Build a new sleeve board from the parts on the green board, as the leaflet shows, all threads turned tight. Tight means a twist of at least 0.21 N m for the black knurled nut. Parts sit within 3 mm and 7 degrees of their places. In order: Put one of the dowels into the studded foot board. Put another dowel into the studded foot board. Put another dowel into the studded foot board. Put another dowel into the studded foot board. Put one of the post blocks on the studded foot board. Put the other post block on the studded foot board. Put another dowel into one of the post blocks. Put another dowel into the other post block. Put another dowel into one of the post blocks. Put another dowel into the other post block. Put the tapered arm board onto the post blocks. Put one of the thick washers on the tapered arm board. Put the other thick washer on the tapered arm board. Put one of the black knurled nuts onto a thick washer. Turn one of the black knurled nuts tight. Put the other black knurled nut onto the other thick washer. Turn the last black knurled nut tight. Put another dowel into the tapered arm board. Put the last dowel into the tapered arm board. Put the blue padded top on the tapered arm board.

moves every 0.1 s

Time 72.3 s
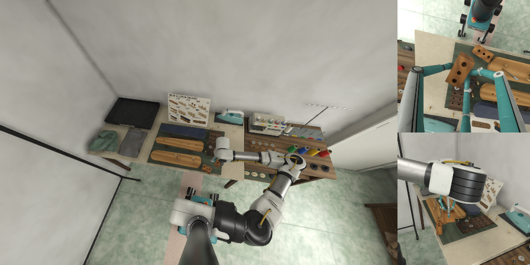C560 R533748337502600500410501544027t500465699i505512695m497512695e618669306

R430484512500493500500
R429485512500493500500
R429487512500493500500
R429488513500494500500
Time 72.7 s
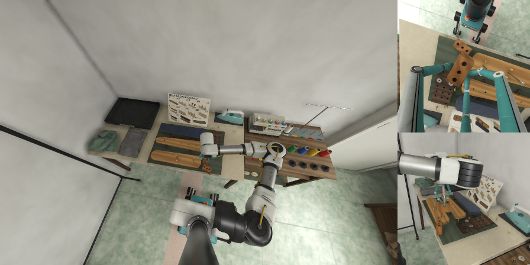C560 R510744341502600500407502536027t500465699i504512695m497512695e598669321

R429490513500494500500
R429492513500493500500
R429494512500493500500e433495521
R429495512500493499500i483480490m516481490
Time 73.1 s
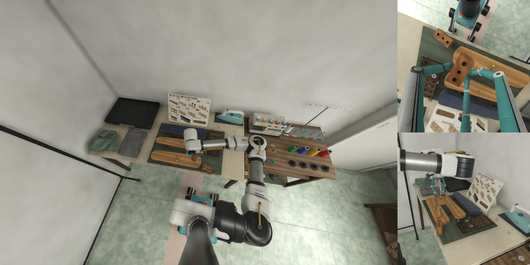C560 R487741345502600499404503529027t500465699i504512695m497512695e575668331

R429497513501493500500
R428499513501493500500
R430504512501493500500
R432508512500493500500
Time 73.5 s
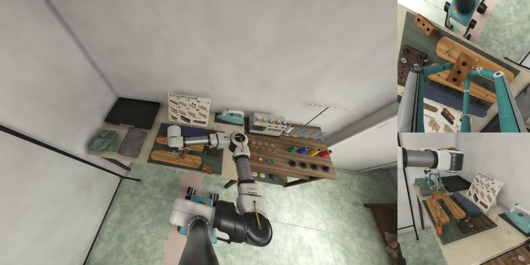C560 R464741350503600499402504521027t500465699i505512695m497512695e552667333

R444515509500494500500
R462521506
R481520502
R494513501
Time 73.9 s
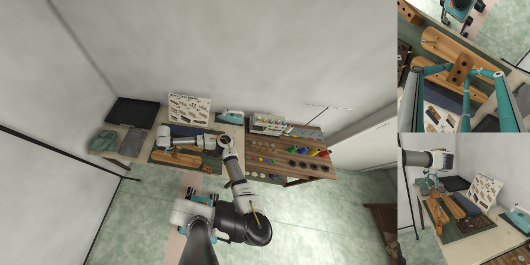C560 R450747352504600499401504516027t500465699i505512695m497512695e537670331

hold
hold
hold
hold
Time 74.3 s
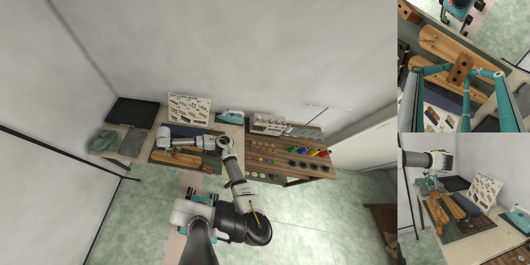C560 R449749352503600499401504516027t500465699i505512695m497512695e536671331

hold
R501499498
hold
R501499498
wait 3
